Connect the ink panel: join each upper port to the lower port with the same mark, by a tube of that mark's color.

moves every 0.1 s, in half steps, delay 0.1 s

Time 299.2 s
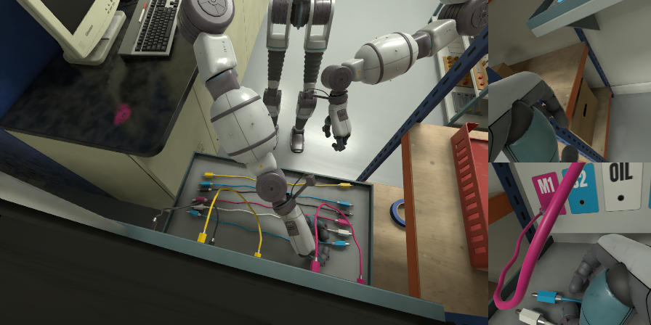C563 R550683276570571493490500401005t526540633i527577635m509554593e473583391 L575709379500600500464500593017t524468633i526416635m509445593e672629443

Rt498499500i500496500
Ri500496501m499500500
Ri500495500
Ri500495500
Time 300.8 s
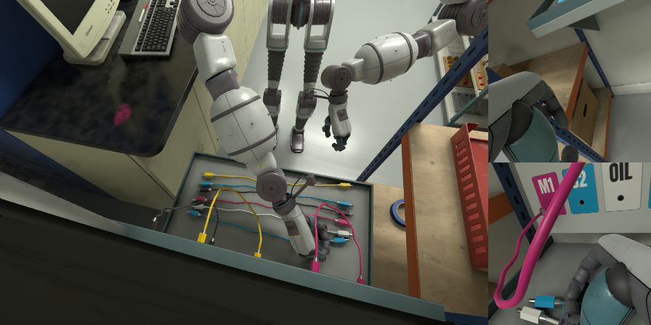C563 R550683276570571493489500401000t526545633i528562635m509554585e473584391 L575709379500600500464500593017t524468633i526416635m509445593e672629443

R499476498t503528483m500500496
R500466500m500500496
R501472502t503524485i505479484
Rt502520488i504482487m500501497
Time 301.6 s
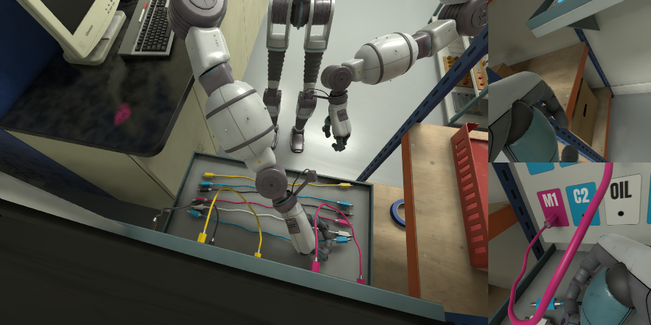C563 R550677276570571492489500401000t525545634i528563636m509556577e468579390 L575709379500600500464500593017t524468633i526416635m509445593e672629443

R498502523501508498500m500500501
R494502547503514497500m500500501
R491500573505524495500t501516491i503486490e393570565
R486494591506530492500t501516492i503486491e387590587
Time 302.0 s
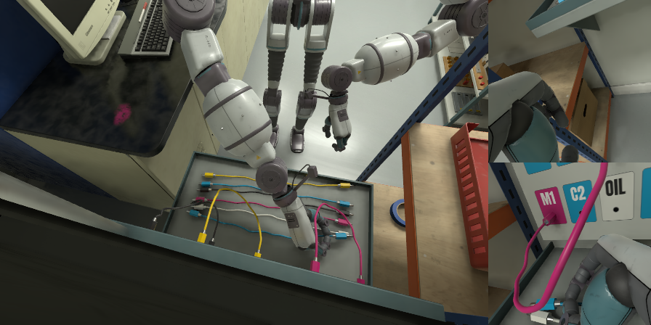C563 R550677281570570490484501401000t525545634i528563635m509556578e460583394 L575709379500600500464500593017t524468633i526416635m509445593e672629443

R483490604506534490500t501518490i503484489e399600600
R484486606505538488500t502521488i504482487e419590599
R486486599507538488500t502523486i504479484
R486484583507538488500t503526484i505477482
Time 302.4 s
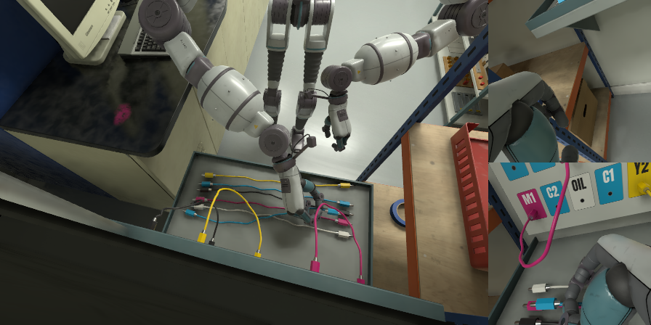C563 R546675300570567476461507408000t525546634i528563636m509556578e439601413 L575709379500600500464500593017t524468633i526416635m509445593e672629443

R482478555508538490500t504528482i506476480
R480474534508538490500t503528482e491526529
R480470518508538490500e500516515
R478468512508538490500e507514509
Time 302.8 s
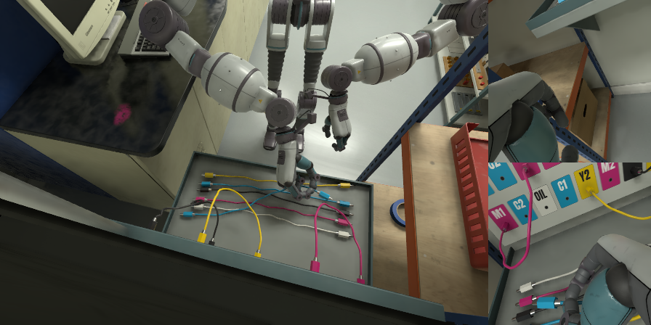C563 R541670312566564460439515423000t525546634i528563636m509556578e433610424 L575709379500600500464500593017t524468633i526416635m509445593e672629443

R480470512509538489500e510516506
R481466507509540489500e515512500
R481470505508540490500e522516498
R481472497508538492500e535534505
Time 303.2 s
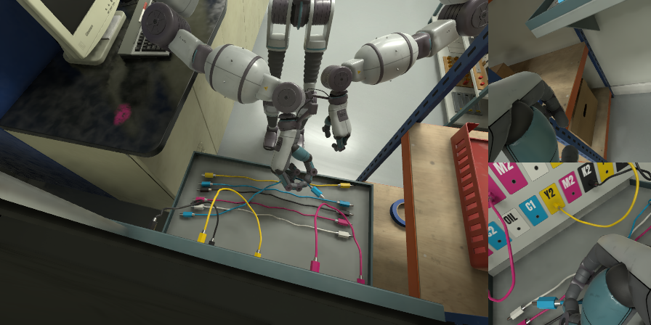C563 R536662314558562447422525443000t525546635i528563635m509556578e434613426 L575709379500600500464500593017t524468633i526416635m509445593e672629443

R483480482508538492500e554552508
R482488464508538492500e568552500
R483494447508540492500e583544492
R482498436508540492500e593534483
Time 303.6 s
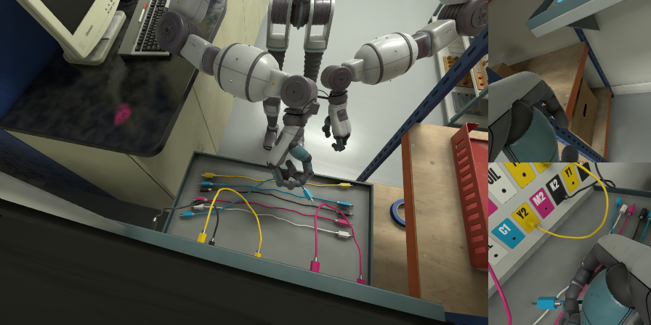C563 R531657310546562436411533468000t525546635i528563635m509556578e443621427 L575709379500600500464500593017t524468633i526416635m509445593e672629443

R484502434508540492500e600530479
R483502432508540492500e595514468
R483504432508540492500e587494455
R483498430506538492500e579476449
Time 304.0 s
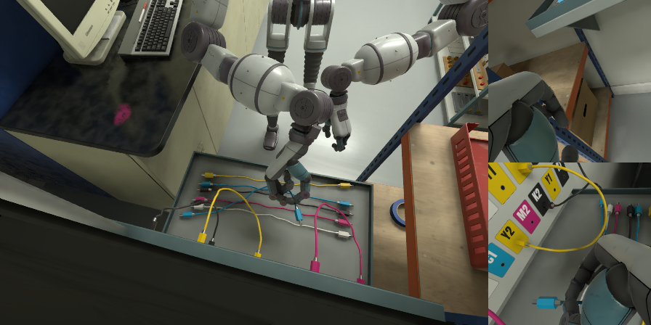C563 R525656297532563430409541495000t525546635i528563635m509556578e461627423 L575709379500600500464500593017t524468633i526416635m509445593e672629443

R484500434506536492500e575468448
R487500437505530495500e567464450
R490502442505524495500e558464455
R493500452503516497500
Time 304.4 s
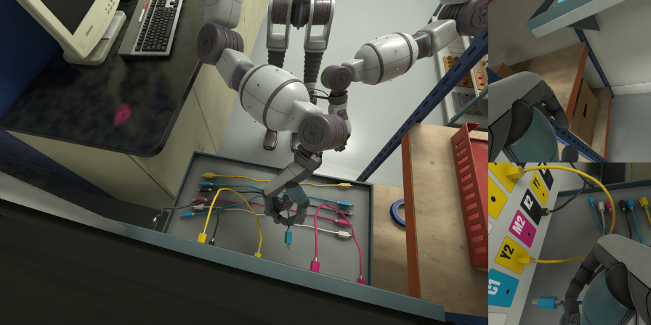C563 R521656283518565426413545519000t525546635i528563635m509556578e476621413 L575709379500600500464500593017t524468633i526416635m509445593e671629443

R497500466502510499500
R499500480500506500500t504527482i506476481
Rt503525484i505478483
R499500498t502521487i504481486m500500499
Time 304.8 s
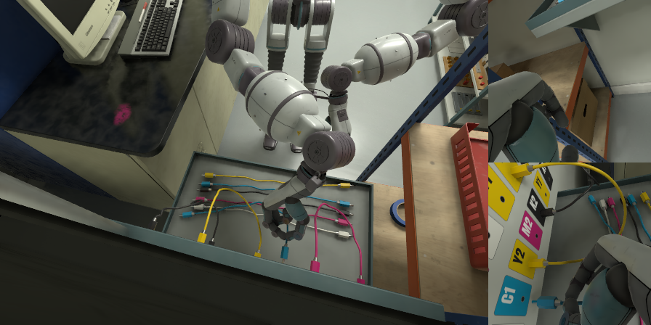C563 R519656275513567426416547528000t525546635i528563635m509556578e483616407 L575709379500600500464500593017t524468633i526416635m509445593e672629443

Rt502517490i504484489m500501498
Rt501514492i503487491m500500499
R499500498
R493496491m500499501
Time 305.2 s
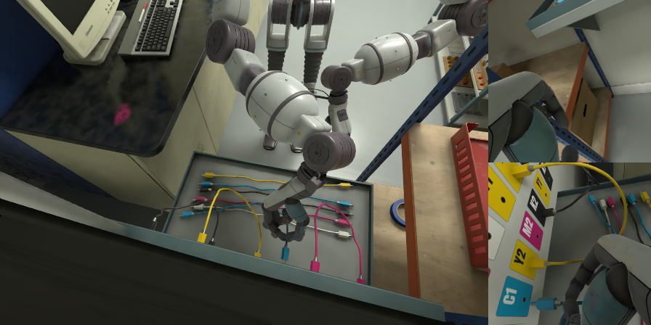C563 R519656275512566426416547528000t525546635i528563636m509557577e484616407 L575709379500600500464500593017t524468633i526416635m509445593e672629443

R489492484
R492494486m500500501
R495500491
R498506494m500500501
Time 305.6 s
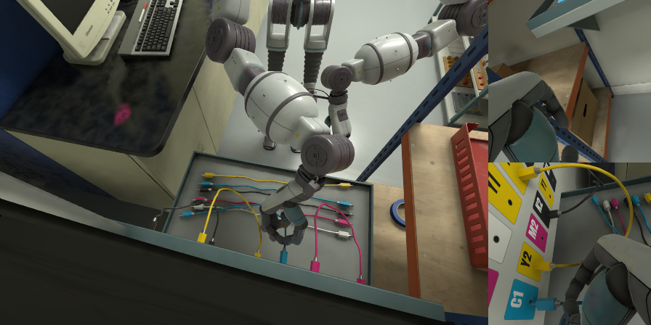C563 R518655272512566426416547528000t525546635i528563636m509556577e484614405 L575709379500600500464500593017t524468633i526416635m509445593e672629443

R498504494
R498506494
R498506494
R498504494
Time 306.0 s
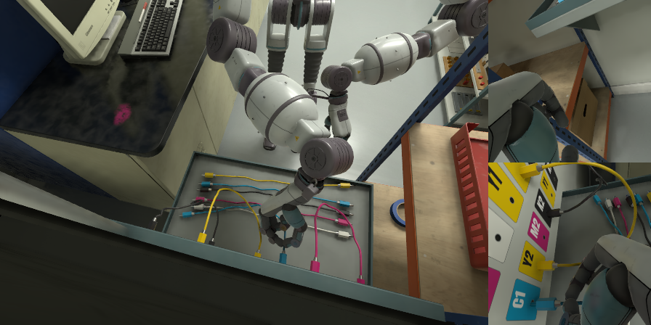C563 R517656271512566426416547528000t525546635i528563636m509556578e485613405 L575709379500600500464500593017t524468633i526416635m509445593e672629443

R498500494t502518490i504484489
Rt502520488i504482487
Rt503523486i505480485
Rt503525483i505478482
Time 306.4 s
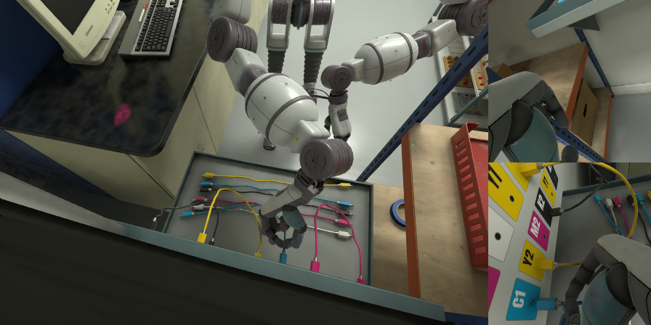C563 R517656271512566426416547528000t525546635i528563636m509556578e485613405 L575709379500600500464500593017t524468633i526416635m509445593e672629443

Rt504528481i506476480
hold
R499500502
R500502506
R500504506
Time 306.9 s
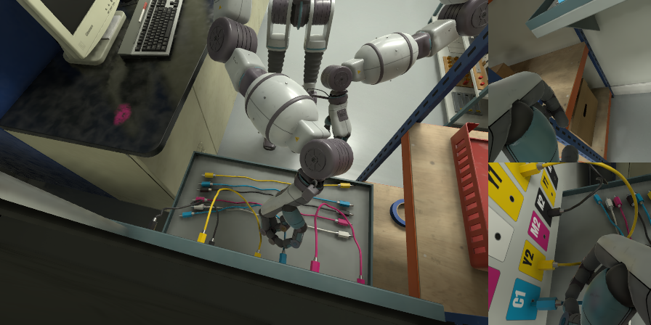C563 R517656271512566426416547528000t525546635i528563635m509556578e485614405 L575709379500600500464500593017t524468633i526416635m509445593e672629443

R499504504t503525484i505478483m500500499
R498502499t502521487i504481486m500501498
R496500493t501517490i503485489m500501497
R498500492t501514492i503487491m500500499
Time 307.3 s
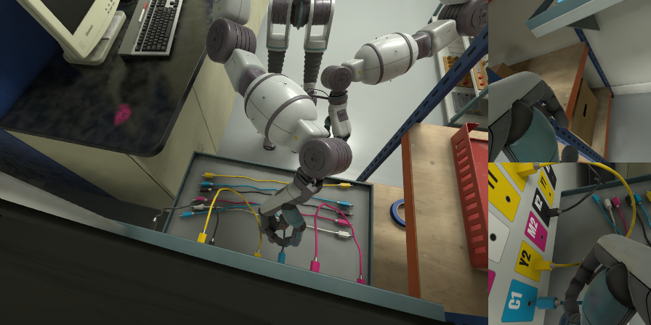C563 R517657272512566426416547528000t525546635i528563636m509556577e484614406 L575709379500600500464500593017t524468633i526416635m509445593e672629443

R498500494m500500501
R501500496m500499502
hold
R500500500
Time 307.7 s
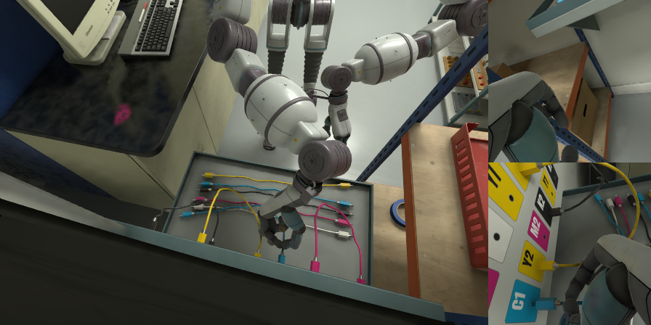C563 R517657270512566426416547528000t525546635i528563636m509556577e485613405 L575709379500600500464500593017t524468633i526416635m509445593e672629443

hold
hold
Rm500500501
R499500498
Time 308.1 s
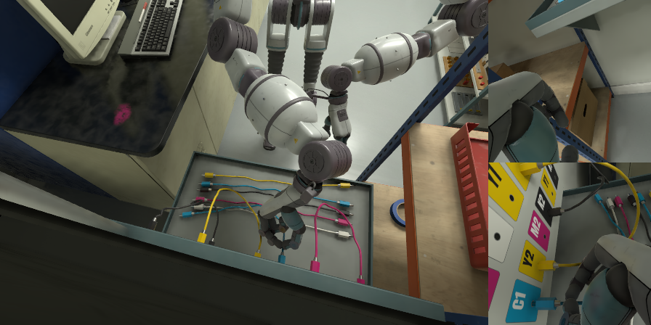C563 R517657270512566426416547528000t525546635i528563636m509556578e485613405 L575709379500600500464500593017t524468633i526416635m509445593e672629443

R498500492
R498500486
R498500484
R496500487
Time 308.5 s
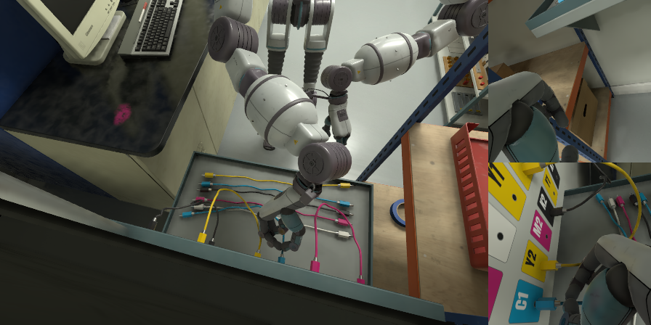C563 R516657269512566426416547528000t525546635i528563636m509556579e486612404 L575709379500600500464500593017t524468633i526416635m509445593e672629443

R494502487t501516491i503486490
R493502483t502519489i504484488
R495502481t502521487i504481486
R494502479t503523486i505479485
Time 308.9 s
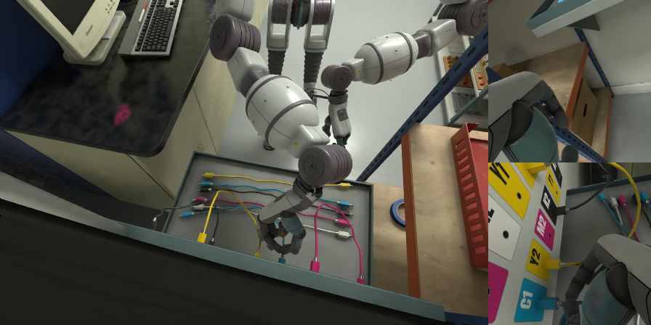C563 R516657267512566426416547528000t525546634i528563635m509556579e488611403 L575709379500600500464500593017t524468633i526416635m509445593e672629443

R494502479t503526484i505477483
R492502477t504528482i506475481
R491502475
hold
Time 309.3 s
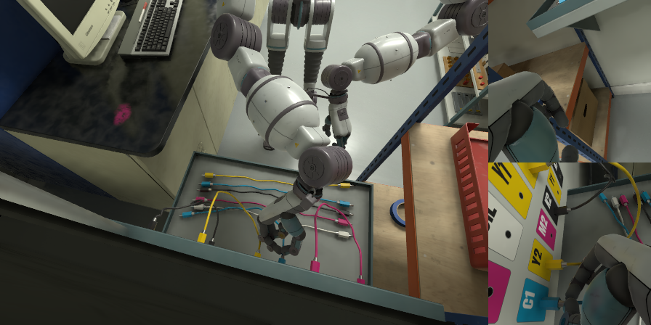C563 R516657267512566426416547528000t525546634i528563635m509556579e488610403 L575709379500600500464500593017t524468633i526416635m509445593e672629443

hold
R494504477
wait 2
R493504475
R492504471
R492504471
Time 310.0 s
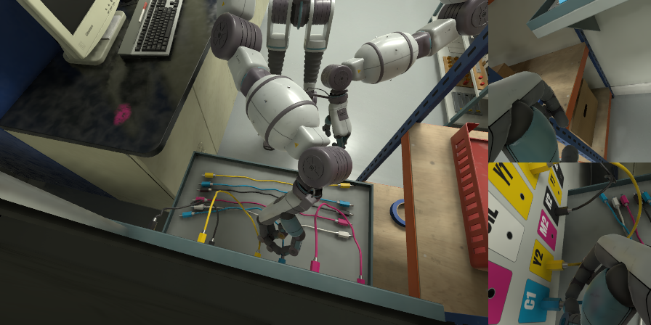C563 R516657266512566426416547528000t525546634i528563635m509556579e488610402 L575709379500600500464500593017t524468633i526416635m509445593e672629443

R491506469
R491506469
R491506467
hold
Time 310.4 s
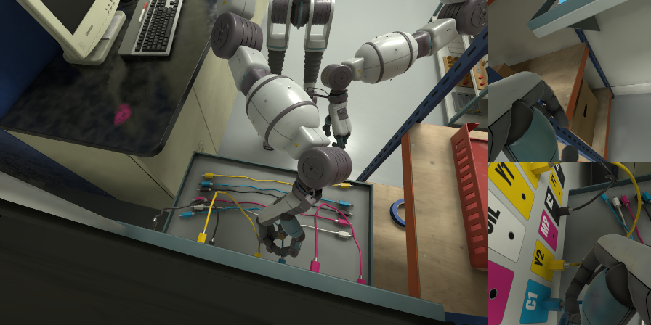C563 R516657266512566426416547528000t525546634i528563635m509556579e489610402 L575708380500600500464500593017t524468633i526416635m509445593e672629443

R493506467
R492506465
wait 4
R494508472
R496508478
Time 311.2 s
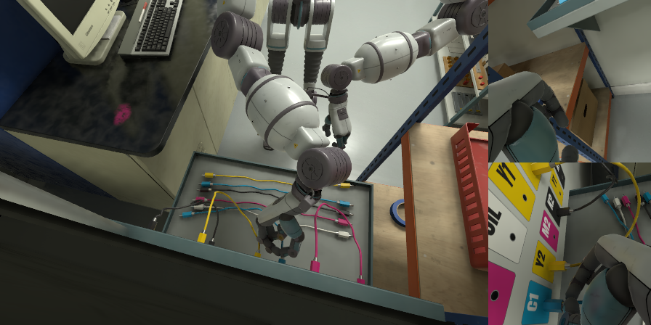C563 R515656266512566426416547528000t525546634i528563635m509556579e489609402 L575708380500600500464500593017t524468633i526416635m509445593e672629443

R500508484
R501506487
R500506492
R501504496
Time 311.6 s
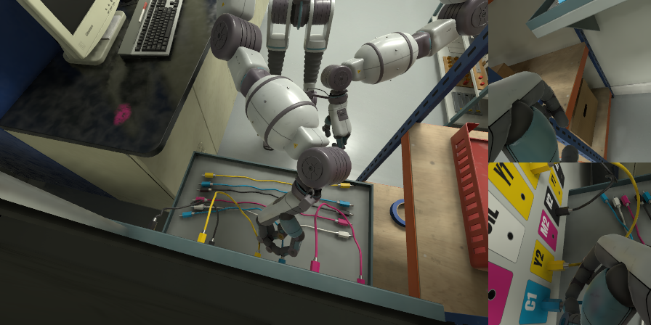C563 R516657266512566426416547528000t525546634i528563635m509556579e488610403 L575709379500600500464500593017t524468633i526416635m509445593e672629443

R502502499
R502502499
R499502498
hold
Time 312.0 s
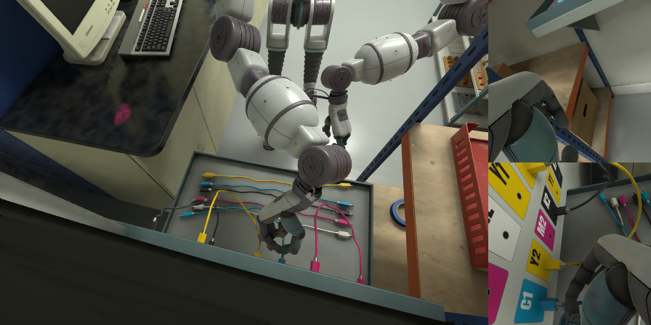C563 R516657267512566426416547528000t525546634i528563635m509556579e488612403 L575709379500600500464500593017t524468633i526416635m509445593e672629443

Ri506476480
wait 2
R499500498
R500500500
R500502500
hold
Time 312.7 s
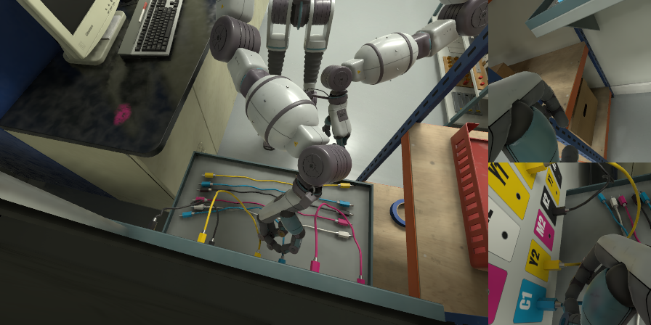C563 R516657268512566426416547528000t525546634i528562635m509556579e487612404 L575709379500600500464500593017t524468633i526416635m509445593e672629443

hold
R500500500
R501500502
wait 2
R500502500i506476481
R499502498t502519488i503486488m500499503
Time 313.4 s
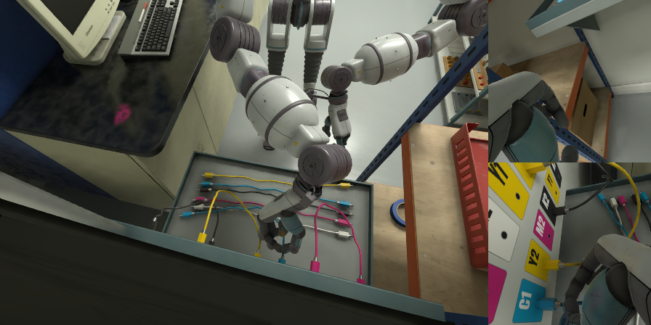C563 R516657268512566426416547528000t525546634i528562635m509556579e487612404 L575709379500600500464500593017t524468633i526416635m509445593e672629443

Rt500501496i500505497m500500507
R499500496t499488500i497520499m500497510
Rt499484502i497521501m500499510
Rt499484502i497520502m500500507
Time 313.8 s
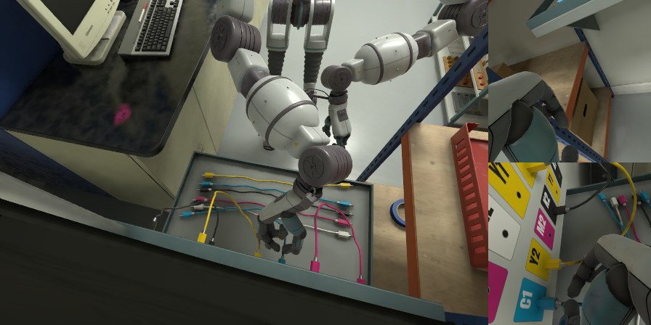C563 R516658267512566426416547528003t525540633i527575634m509553588e488612404 L575709379500600500464500593017t524468633i526416635m509445593e672629443

Rt500494499i498512500
Rt500500499i499507500
Rt500502499
Ri499500500
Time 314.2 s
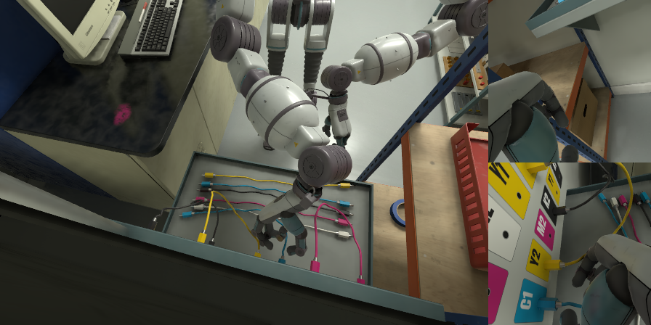C563 R516657267512566426416547528021t524531633i525590635m509554593e488612403 L575709379500600500464500593017t524468633i526416635m509445593e672629443

Rt500501500i500499500
Ri500497500 Li500501500
R501498502i500497500 Lt500496500i500504500
R500496506i500497501 Li500505500
R501488510i500497501 Lt500496500i501505500
R500482516i500497500
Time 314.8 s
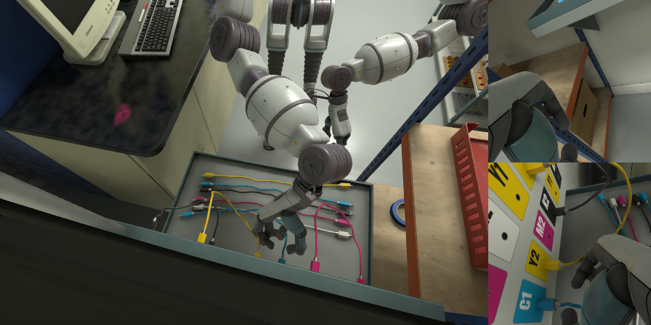C563 R516657268512566426416547528018t524532634i525586636m509554593e487612404 L575709379500600500464500593012t524465633i526420635m509445593e672629443

R501468527502496501500 Lt500498500
R500456539503494503500 Lt500498500i500501500
R504438551504490505500e455512517 L489494499499500502500t500498500
R505428563506488507500e448508516 L476486494497500505500t500499499i500504499m500500499
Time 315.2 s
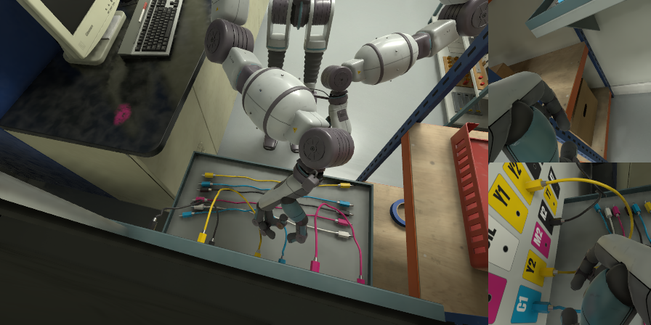C563 R516649275513567427415545526016t524532634i525584635m509554593e483615406 L575709379500600500464500593008t524462633i527423635m509445593e672629443

R506422567507488509500e450504514 L455474488495500512500t500501500i499500500m499500500
R505424569507488509500e455502510 L435464483495500518500t500499500i500499500
R505430565509484510500 L417454479491500521500t500499500m500500501
R505436557509482510500 L410448475490498524500t500499500e460520484
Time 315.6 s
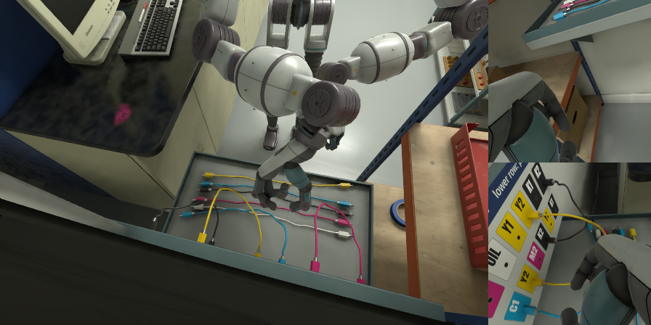C563 R517633289515571431410539520016t524532634i525584635m509554593e472617410 L564703376490599497464500593007t524461633i526423635m508445593e668631442

R506454546510480512500 L408450476490498525500e458520485
R506472536513478515500 L410450475490500525500e458522485
R505488526515474517500 L410450475490500525500e455524488
R505494519515472519500 L410450475489498526500e451524489
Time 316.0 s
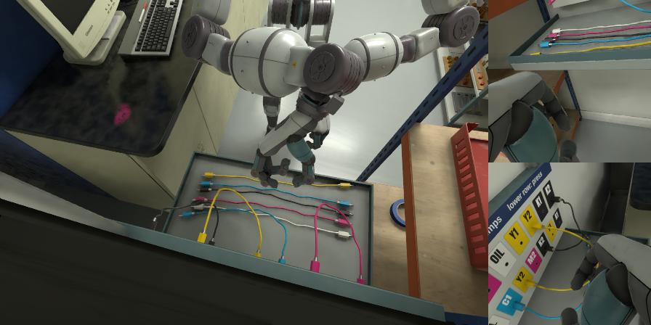C563 R519625299518577439404529508016t524532634i525584635m509554593e465615410 L544692370473596490463500593007t524461633i526423635m509445593e660635439

R505492517514470519500 L408448474489498526500e449520487
R506498521514470519500 L409452477490500525500e447522490
R506498521514470519500 L409452477490500525500e445522490
R505494519515470519500 L410450475489498526500e443522489
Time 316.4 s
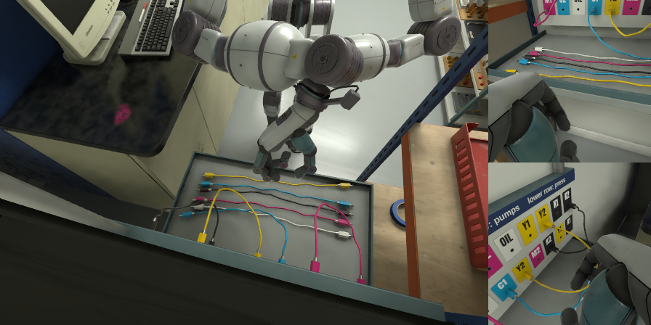C563 R520625304518585451402515489016t524532634i525584635m509554593e460611409 L524682365456588483463500593007t524461633i526423635m509445593e649640436

R507494517515470519500 L408456474489498526500e437522490
R507500519515468519500 L406472474490500525500e434524495
R507496519514468519500 L401488473489500526500e430524501
R508496521515470519500 L399498474489498526500e425524506
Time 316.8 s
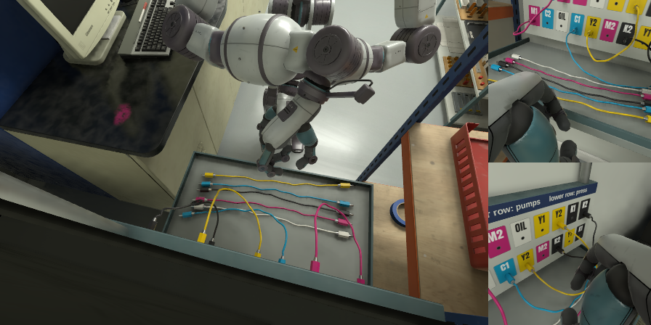C563 R521624308515592463405503468016t524532634i525584635m509554593e455606408 L504673358442578476462500592006t524461633i526423635m509445593e636645433

R505496519515470519500 L397510474489498526500e420524510
R507498519515470519500 L397514472489498528500e418522512
R507500519514470519500 L406516466490500525500e421518507
R507496519513470517500 L416516459491500521500e425510500
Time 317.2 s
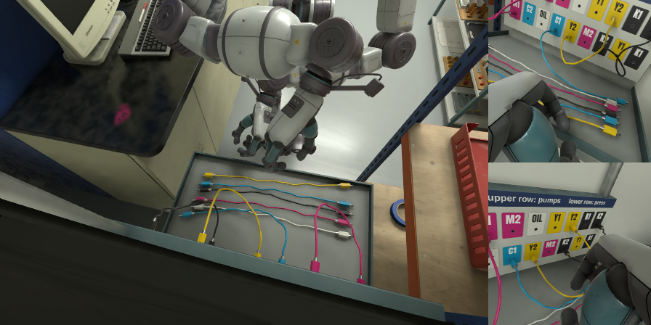C563 R522624313508597476415494448016t524532634i525584635m509554593e451601406 L482674352429564470461499592006t524461633i526423635m509445593e619649434

R508498521515470517500 L436512443494498514500e434500485
R508496521515470519500 L454510430e442488470
R510498520514470519500 L466508420499500502500e450480460
R510498520513472517500 L471508417e453476457
